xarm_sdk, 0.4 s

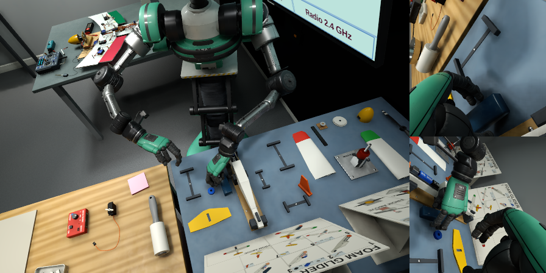R 574 -112 162, 39 27 -88, 15 93 35, 44, tips 15 17 124, 24 77 125, 6 77 125, -10 40 66, -21 39 59. L 578 63 23, 27 25 -93, -38 91 13, 48, tips 15 -15 124, 24 -78 125, 7 -78 125, -10 -40 66, -21 -39 60. Base. Camera 984 132 861, -59 -14 -79, -5 99 -14
right.set_servo_cartesian([574.1, -112.4, 161.5, 158.4, 18.7, 163.7])
right.set_gripper_position(392)
right.move_thumb(14.8, 17.4, 124.0)
right.move_index(23.7, 76.6, 125.2)
right.move_middle(6.2, 76.6, 125.0)
right.move_ring(-9.8, 40.1, 66.3)
right.move_little(-21.3, 39.4, 59.5)
left.set_servo_cartesian([577.6, 62.6, 23.2, 172.1, 20.0, -159.9])
left.set_gripper_position(424)
left.move_thumb(14.8, -15.4, 124.4)
left.move_index(23.7, -78.2, 125.5)
left.move_middle(6.6, -78.3, 125.1)
left.move_ring(-9.9, -40.5, 66.4)
left.move_little(-21.3, -38.9, 59.8)
base.move(0.0, 0.0, 0.0)

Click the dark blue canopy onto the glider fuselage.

right.set_servo_cartesian([574.3, -112.3, 161.6, 158.4, 18.7, 163.7])
right.set_gripper_position(394)
right.move_thumb(14.9, 17.8, 124.0)
right.move_middle(6.2, 76.6, 125.1)
right.move_ring(-9.9, 40.2, 66.6)
right.move_little(-21.4, 38.9, 60.2)
left.set_servo_cartesian([578.1, 63.5, 19.6, 172.5, 19.7, -159.7])
left.set_gripper_position(312)
left.move_thumb(14.9, -21.9, 124.4)
left.move_index(23.7, -70.9, 125.5)
left.move_middle(6.6, -71.0, 125.2)
left.move_ring(-9.9, -40.5, 66.8)
left.move_little(-21.1, -39.0, 59.2)
base.move(0.0, 0.1, 0.0)
